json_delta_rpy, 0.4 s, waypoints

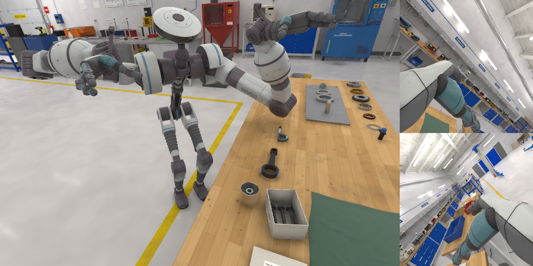R 666 -356 448, 85 47 -24, 49 -87 7, 119, tips 21 -14 152, 30 130 154, 6 130 155. L 746 229 532, 88 -46 -7, -47 -86 -22, 119, tips 21 13 152, 30 -130 154, 6 -130 154. Camera 1308 -348 622, -80 29 -52, 37 93 -6

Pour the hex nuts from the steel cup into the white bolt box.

{"right": {"position": {"x": 15.4, "y": -11.8, "z": -44.3}, "rotation": {"roll": -1.6, "pitch": 0.9, "yaw": 6.5}}, "left": {"position": {"x": 0.1, "y": 0.0, "z": 0.0}, "rotation": {"roll": 0.0, "pitch": 0.0, "yaw": 0.1}}}
